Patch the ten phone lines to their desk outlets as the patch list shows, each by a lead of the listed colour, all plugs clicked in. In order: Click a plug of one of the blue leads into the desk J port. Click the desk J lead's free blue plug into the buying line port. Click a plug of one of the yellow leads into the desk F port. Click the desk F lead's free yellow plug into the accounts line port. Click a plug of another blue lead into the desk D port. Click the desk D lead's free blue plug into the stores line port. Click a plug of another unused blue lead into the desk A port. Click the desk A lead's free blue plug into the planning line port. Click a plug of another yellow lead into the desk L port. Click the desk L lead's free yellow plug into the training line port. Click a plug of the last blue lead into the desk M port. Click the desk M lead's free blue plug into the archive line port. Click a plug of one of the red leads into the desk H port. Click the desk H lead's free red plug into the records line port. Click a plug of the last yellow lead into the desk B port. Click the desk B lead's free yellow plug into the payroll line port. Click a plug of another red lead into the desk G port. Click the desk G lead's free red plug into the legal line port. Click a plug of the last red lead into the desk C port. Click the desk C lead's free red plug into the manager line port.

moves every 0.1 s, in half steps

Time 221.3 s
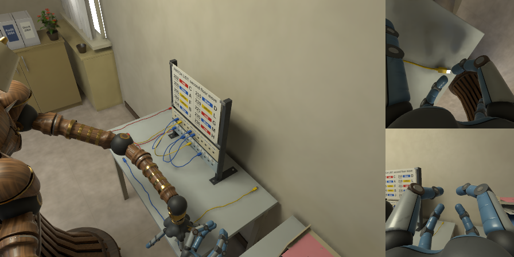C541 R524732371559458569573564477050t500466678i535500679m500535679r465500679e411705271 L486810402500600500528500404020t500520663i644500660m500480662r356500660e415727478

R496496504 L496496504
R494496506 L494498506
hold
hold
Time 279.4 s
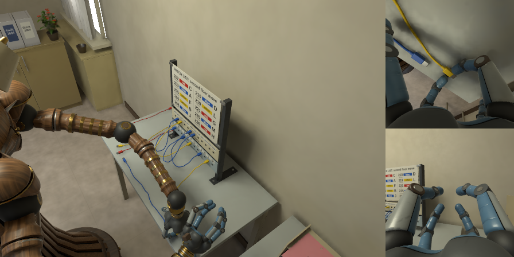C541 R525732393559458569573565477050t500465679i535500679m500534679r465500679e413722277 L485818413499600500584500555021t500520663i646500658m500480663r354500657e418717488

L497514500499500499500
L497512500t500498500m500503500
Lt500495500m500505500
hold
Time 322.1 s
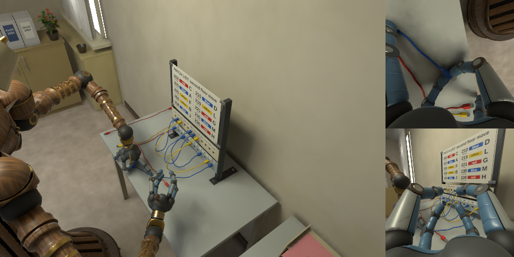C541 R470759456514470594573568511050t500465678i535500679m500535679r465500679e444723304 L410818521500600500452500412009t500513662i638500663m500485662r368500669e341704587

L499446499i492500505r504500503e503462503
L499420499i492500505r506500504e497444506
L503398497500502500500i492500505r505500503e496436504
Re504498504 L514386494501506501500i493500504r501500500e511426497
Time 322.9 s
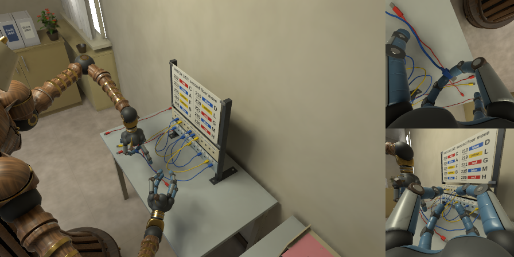C541 R470759456514470594573568511050t500465678i535500679m500535679r465500679e444723304 L423779516498600506433504426009t500513662i621500674m500485662r377500674e354677582

L615442456514560508500i495500503r503500501e626462431
L613444458516560507500r502500501e619470424
L610444458516560507500r503500501e607476421
L609446459514558506500e596478418
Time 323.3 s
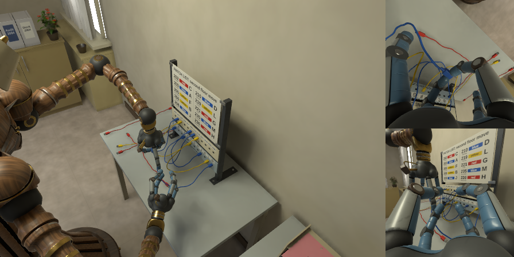C541 R470759456514470594573568511050t500465678i535500679m500535679r465500679e444723304 L449767507497598518406504465009t500513662i616500677m500485662r381500676e379670565

L607448460516558504500e585480418
L599450466514552503500e571480424
L582458472511544503500e557488435
L557472483510532501500e538494453
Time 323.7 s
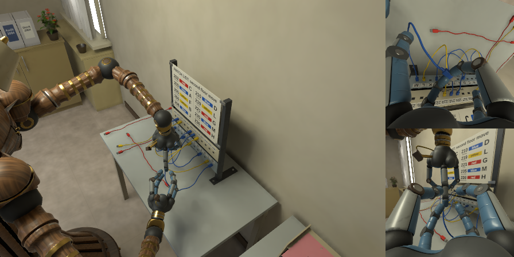C541 R470759456514470594573568511050t500465678i535500679m500535679r465500679e444723304 L471757499502596528400500504009t500513662i616500677m500485662r384500677e395665549

L533482490506520500500e523494469
L514492497503510497500e511500486
L501496501
hold
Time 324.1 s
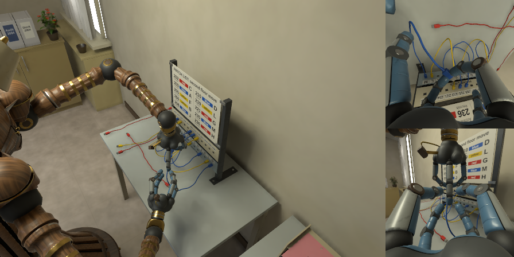C541 R470759456514470594573568511050t500465678i535500679m500535679r465500679e444723304 L476754497505595530401500514009t500513662i616500677m500485662r384500677e397664545

hold
hold
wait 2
L494498503
hold
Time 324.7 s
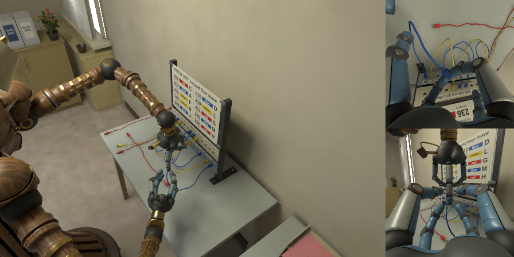C541 R470759456514470594573568511050t500465678i535500679m500535679r465500679e444723304 L475754497505595530401501514009t500513662i616500677m500485662r384500677e397664545

hold
hold
R499494516t500504500i496500500m500495500r505500500 L497502492
R501490533501498499500 L494506480
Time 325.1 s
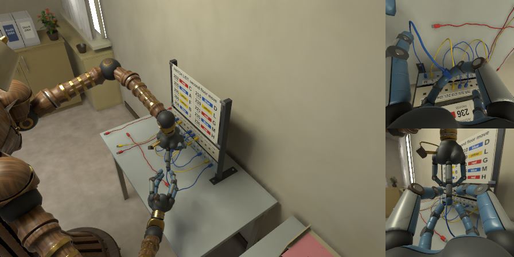C541 R470759457514469594573568511048t500466678i534500679m500534679r466500679e445723305 L475754496505595530401501514009t500513662i616500677m500485662r384500677e397664545

R503488554t500504500i495500500m500495500r505500500 L493508470
R504488566500500497500t500504500i495500500m500495500r505500500 L494510466
R504496566t500504500i495500500m500495500r504500500 L494508469
R506508559t500501500i499500499m500499499r501500499 L494506477
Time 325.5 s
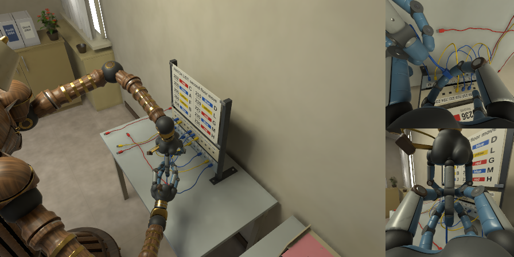C541 R472757469512469594574566512037t500471679i529500679m500528679r472500679e449728314 L474757490505595531401501514009t500513662i616500677m500485662r384500677e400666542

R503510548t500504498i493500497m500493497r507500497 L494502486
R500506540t500501500i498500500m500499500r501500500
R500500528t500503499i496500499m500496499r504500499
R500496520t500506498i491500496m500491496r509500496
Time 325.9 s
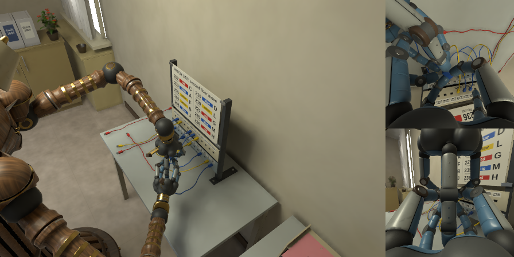C541 R473759479512469594574566512031t500474678i525500678m500524678r476500678e451733321 L474757488505595531401501514009t500513662i616500677m500485662r384500677e401666541

R497496511t500502501i498500501m500498501r502500501
Rt500501502m500500503r500500503
R497498500t500501502i501500503m500501503r499500503
Rt500504501i497500501m500496501r503500501
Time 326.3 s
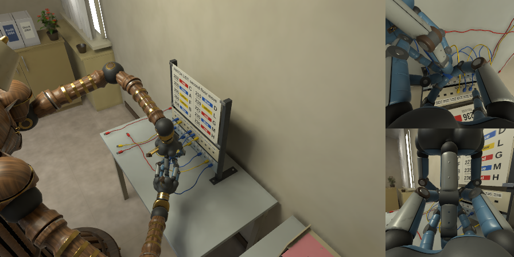C541 R473758480513469594574566512025t500477679i522500678m500521679r478500679e451734322 L474757488505595530401501514009t500513662i616500677m500485662r384500677e401666541

Rt500505500i496500500m500495500r505500500
Rt500506500i495500500m500494500r506500500
Rt500506500i495500500m500494500r506500500
Rt500501499i495500500m500499499r506500499
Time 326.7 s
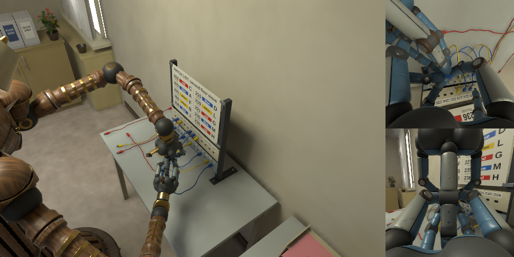C541 R473758480513469594574566512014t500483680i518500679m500517680r484500680e451734322 L474757488505595530401501514009t500513662i616500677m500485662r384500677e401666541

Rt500505497i494500497m500492496r507500496
Rt500506496i492500495m500490494r508500495
hold
Rt500504498r505500497 L497500500497500500500
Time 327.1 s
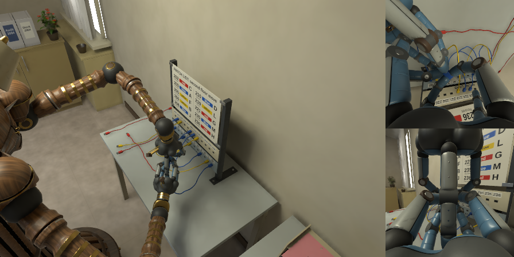C541 R473759480513469594574566512005t500487677i513500677m500511677r489500677e451734321 L474757488505595530401501514009t500513662i616500677m499485662r384500677e401666541

Ri495500497m500494497r506500497 L497500500486500503500
Rt500504498i494500496m500493496r507500496 L497500500473500504500e480524534
Rt500505498i493500496m500491496r508500496 L496500501462500504500
Rt500505497i491500495m500490495r509500495 L497498503455500506500t500494496m501510493r501500500
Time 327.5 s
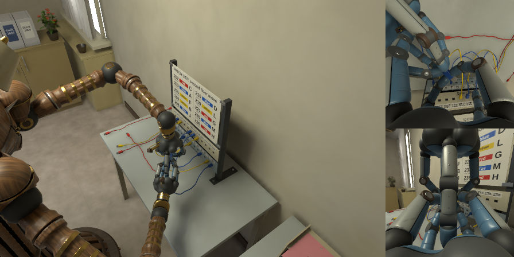C541 R473759480513469594574566512004t500488677i513500677m500511677r489500677e451734321 L474757488502599513401500514009t500513662i616500677m499485662r384500677e396671548

Rt500506497i490500495m500489494r510500494 L497498503459500504500t500498499m500504498
Rt500507496i489501494m500488493r511500493 L499498501469500503500t500501500m500499500r499500500e477540531
Rt500508496i488501493m500487492r513500493 L499498499482500501500t500501500m500499500r499500500
Rt500509495i487500492m500486491r514500492 L497496500492500500500t500501499m500498499
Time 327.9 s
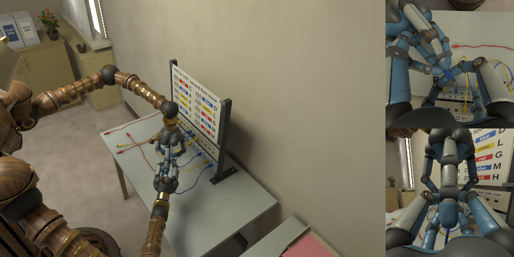C541 R473759480513469594574567512003t500488677i513500677m500511677r489500677e451734321 L474757487499599489401500514012t500515662i616500677m499483662r383500677e391679556

Ri485500491m500484490r515500490 L497486500t500502499m500498499
Rt500510494i484500490m500483489r516500489 L497470503t500503499m500497500
Rt500511494i483500490m500482489r517500489 L496444507
Rt500512493i482500489m500481488r518500488 L493422513500504500500t500502501i513500494m501499501r488500494e496464499
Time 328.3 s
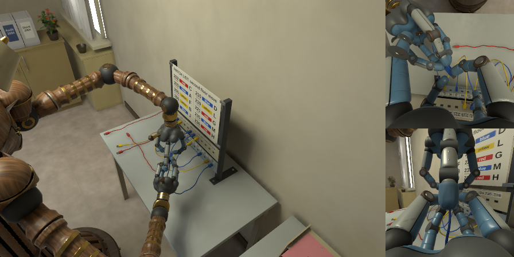C541 R473758480513469594574566512002t500489677i512500677m500511677r489500677e451734321 L474751488499599488401501514018t500518661i616500677m499480662r383500677e390676557

L473418524504522496500t500502501i519500489r483500490e475452514
R499498501 L449428540511542489500i522500486r483500490e455454531
R504496507497508503500 L434442549517554483500i517500488r484500489e436458544
R511494511494516503500e482532496 L428454552523560480500i511500491r487500490
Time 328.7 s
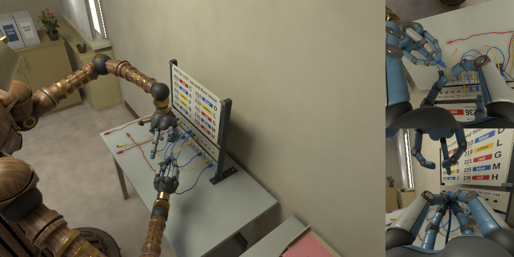C541 R474758481515470594573567510002t500489677i512500677m500511678r489500677e450735321 L465735496505600495409507541020t500520662i640500663m500480662r363500665e379665564

R517492514493522504500 L436468544521552484500i506500495
R524492516492526506500 L452476534517540492500r496500496
R525490517492528506500e445584501 L459480530517534494500r498500498
R525490517492526506500e455570514 L462480527516530496500
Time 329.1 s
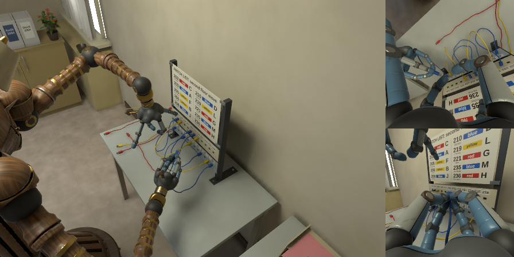C541 R480757484533476591571570493002t500489677i512500677m500511678r489500677e440750320 L454729505516599506430507571020t500520662i646500658m500480662r355500658e367660571

R523490517492526506500e467556521 L465482524510526499500r499500499
R520488517492526506500e494528528 L469484523507524501500
R521490518492526506500e521498535 L470484521506524503500
R524492518492526506500e535482541 L470484521506524503500i500500499
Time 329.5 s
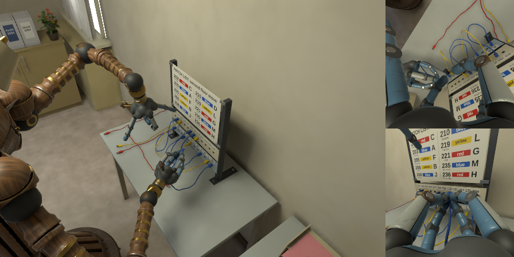C541 R486755488550483585565572476002t500489677i512500677m500511678r489500677e439756325 L448725510518598509445502584020t500520662i646500658m500480662r354500658e359657575

R530496521489530506500 L467482524506526506500
R547508533486542508500 L450474535504540513500i502500498
R559522542483550511500e538508617 L438466548501552518500e446506523
R555538541484542510500e523516610 L439466549496554521500e450510521
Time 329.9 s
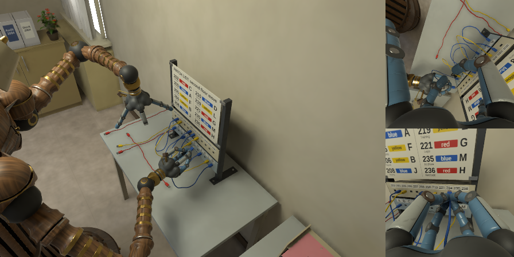C541 R498757494573494568550572452002t500489677i512500677m500511678r489500677e447755342 L438720518513599508473496596020t500520662i643500660m500480662r354500657e349657580

R545544534490528507500e507518586 L449470542492546523500e467516516
R540538525496516504500e500514559 L465480527492532520500e486516508
R533528518499508501500e501506541 L480486511493518513500
R527520513 L492494503
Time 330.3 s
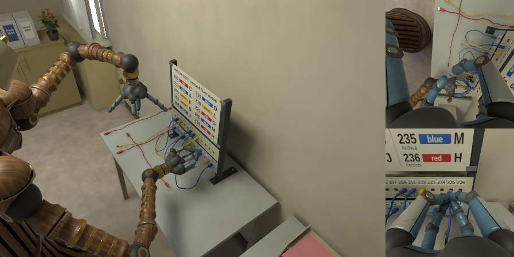C541 R507766500582500558541571443002t500489677i512500677m500511678r489500677e449757355 L429715525501600499500501600020t500520662i644500659m500480662r354500657e343660583

R518516510
R508508506 L497498497501500501500
hold
hold
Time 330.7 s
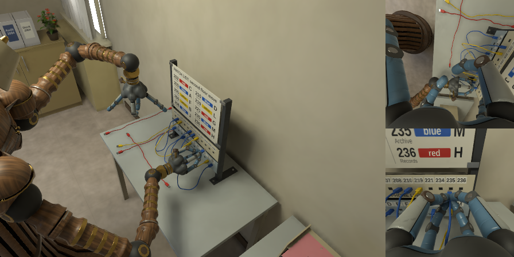C541 R510769502582500558541571442002t500489677i512500677m500511678r489500677e448758358 L429715525500600500500500600020t500520662i644500659m500480662r354500657e343660583

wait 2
R500498497 L500498497
L500498494
R499496496 L500498494
R499496496
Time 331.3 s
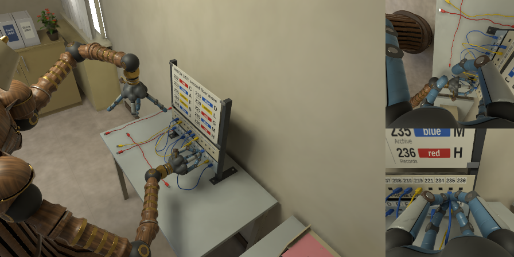C541 R510768502582500558541571442002t500489677i512500677m500511678r489500677e448758358 L429715525499600500500500600020t500520662i644500659m500480662r354500657e344660582

hold
hold
R503500500497500497500
R507500504494502497500
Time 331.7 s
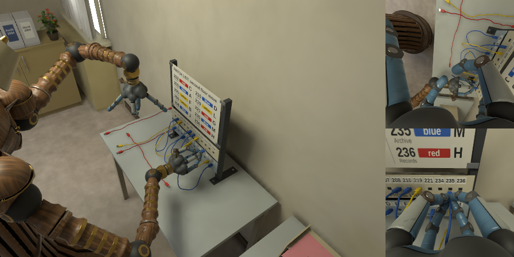C541 R510768502582500557541570441002t500489677i512500677m500511678r489500677e449758358 L429715525499600500500500600020t500520662i644500659m500480662r354500657e344660582

R513500507493504496500
R517502508492504494500
R513500507493502496500e513486518
R508498506496502499500e511486514
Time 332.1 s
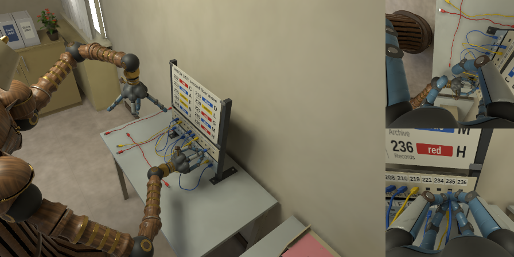C541 R514769504583501556542565437002t500489677i512500677m500511678r489500677e451755361 L429715525499600500500500600020t500520662i644500659m500480662r354500657e344660582

R508498503 L499498496
R508498503
R507500504
R508498506
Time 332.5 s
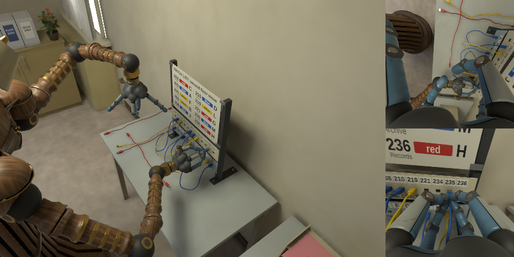C541 R515769505584501555541565436002t500489677i512500677m500511678r489500677e451755363 L429715525500600500500500600020t500520662i644500659m500480662r354500657e344660582

R513498507
R516498510
R514498508
R517498508
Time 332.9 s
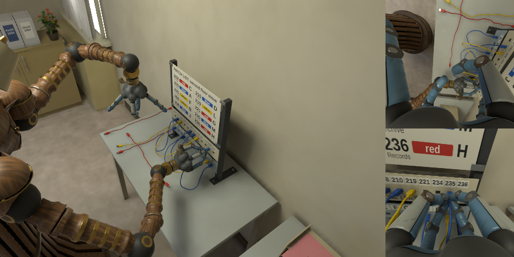C541 R518769507584501555541565436002t500489677i512500677m500511678r489500677e452754365 L429715524500600500500500600020t500520662i644500659m500480662r354500657e344660582

hold
hold
R506498500
R501498499e506492503
hold
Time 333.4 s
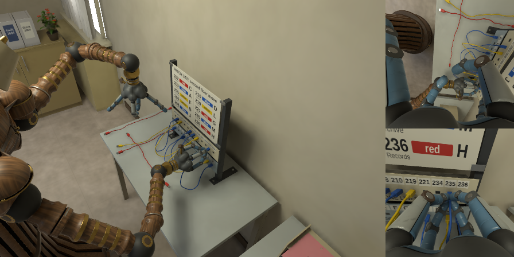C541 R518769507584501555541565436002t500489677i512500677m500511678r489500677e452754365 L429715525499600500500500600020t500520662i644500659m500480662r354500657e344660582

hold
R501498499 L497498497
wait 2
R499498499
R497498497
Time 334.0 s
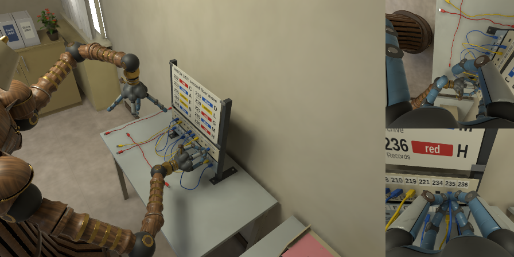C541 R518769507584501555541565436002t500489677i512500677m500511678r489500677e452754365 L429715525500600500500500600020t500520662i644500659m500480662r354500657e344660582

R496498496
Rr519500488
Rt500506495i488500492m500488491r511500492
Rt500495500i501500498m500502498r498500498
Rt500488502i510500501m500512501r488500501
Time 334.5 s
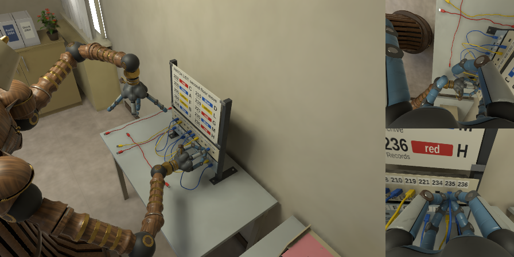C541 R518769507584501555541565436004t500488676i513500677m500511677r489499676e452754365 L429715525499600500500500600020t500520662i644500659m500480662r354500657e344660582

Rt500487502i512500502m501514502r486501502
Rt500492502i510500503r489501503
Rm500504502
Ri501500501m500501501r499500501
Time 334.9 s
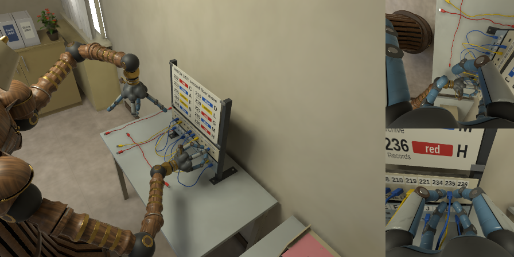C541 R517769506584501555541565436029t500476679i524500679m500524679r476500679e452754364 L429715525500600500500500600020t500520662i644500659m500480662r354500657e344660582

hold
hold
hold
R497498497
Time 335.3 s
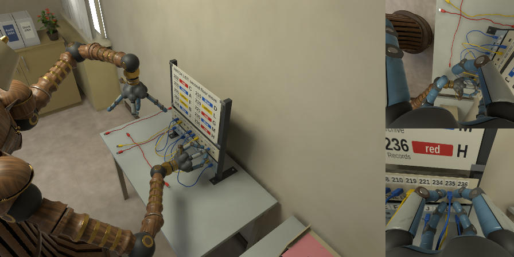C541 R517769507584501555541565436029t500476679i524500679m500524679r476500679e452754364 L429715525499600500500500600020t500520662i644500659m500480662r354500657e344660582

R487498490t500496500i504500500m500504500r496500500
R475496480
R459492467e493508470
R446486458e492506463
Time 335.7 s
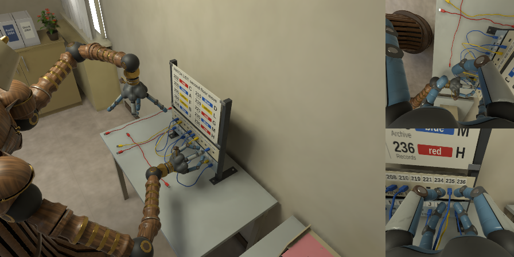C541 R510768502583501555541565436037t500472679i528500679m500528679r472500679e451755360 L429715525499600500500500600020t500520662i644500659m500480662r354500657e344660582

R445466456e494502460
R446444460e500494466 L499500496
R445428459e504486467 L506510492499504501500
R439424453e504484465 L514522486497510506500
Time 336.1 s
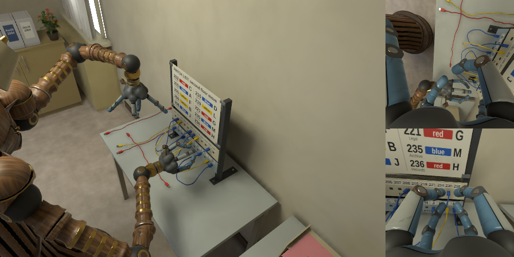C541 R499758494583501555541565436037t500472679i528500679m500528679r472500679e450754351 L430716524499600499501501600020t500520662i644500659m500480662r354500657e345660582

R431436436501500499500e494492449 L530544476493516510500
R432454418503498497500t500498500i502500500m500502500r498500500e484496428 L544564462489524511500
R467474402504494496500t500494500i507500500m500507500r493500500e476486397 L551578455487528513500
R507490394508492494500e467474374 L552582453487530513500
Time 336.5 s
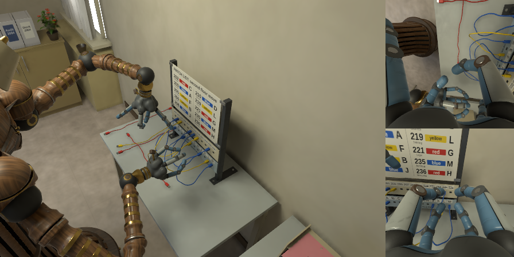C541 R487747475582498558545566439045t500468679i532500679m500532679r468500679e447752335 L440732516487599491520511597020t500520662i644500659m500480662r354500657e359671579

R533498391511490492500e453468366 L555584451486532508500
R545500390513488487500e439470368 L555586451487532504500
R548496393516488484500e426482381 L554586452490532501500
R545494398518488482500e418500404 L551582455492530497500
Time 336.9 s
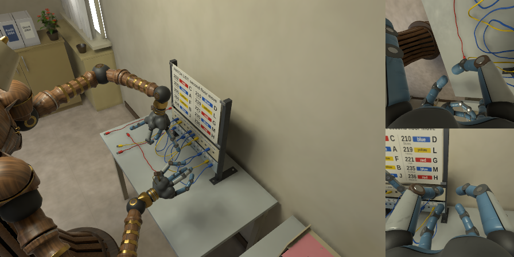C541 R495747454577487563554567449050t500466679i535500679m500535679r465500679e433746306 L450749506480597487540521589020t500520662i644500659m500480662r354500657e376685570

R544492402518488479500e418510424 L548580458496528493500
R544496405516488482500e428506439 L548580458499528487500
R545500404513490484500e449488449 L548580455501530484500
R548506398508488489500e476454450 L544582459504528482500
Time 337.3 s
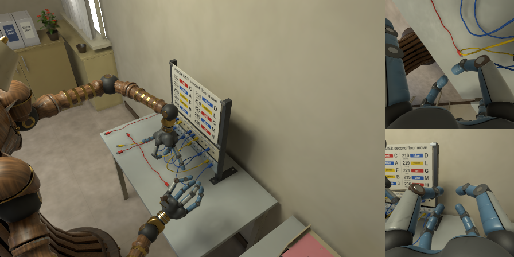C541 R505745430567468566567564463050t500466679i535500679m500535679r465500679e417746292 L463770495483598490563519575020t500520662i644500659m500480662r354500657e386695561

R550514391504486496500e500420449 L540588463507524479500
R548518395500488503500e511406455 L530586473510518479500
R541522408497490508500e514410466 L518578482511512480500
R530518431496492510500e513430479 L507574490508508483500
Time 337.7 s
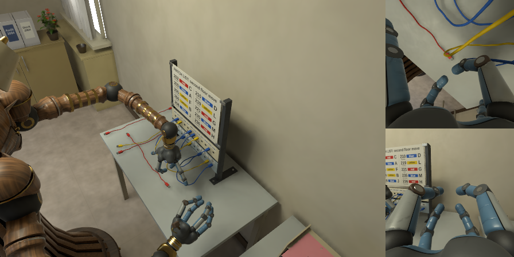C541 R515751407562470573568566469050t500466679i535500679m500535679r465500679e417727281 L469789489495600498574505567020t500520662i644500659m500480662r354500657e391703555

R518512456496496510500e511452489 L501574496507504487500
R510506479496498507500e508476497 L499574501
Re508490503 L499574501501500496500
L499562501
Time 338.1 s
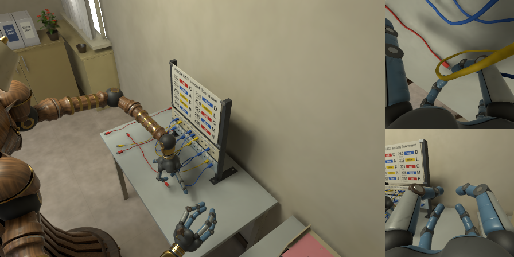C541 R517752403562474574566568468050t500466679i535500679m500535679r465500679e418719279 L470806489499600500575501566020t500520662i644500659m500480662r354500657e391712553

L497544503
L497524500
hold
R497498500
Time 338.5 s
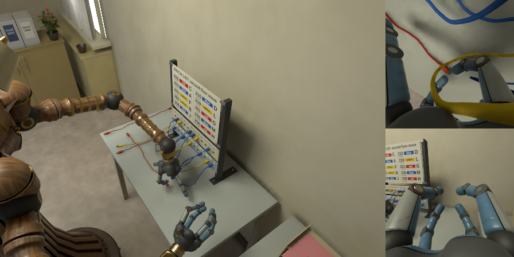C541 R517752403562474574566568468050t500466679i535500679m500535679r465500679e418719279 L470810489499600500575500566020t500520662i644500659m500480662r354500657e391715553

hold
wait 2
L496498501
R496496504 L496498504
hold
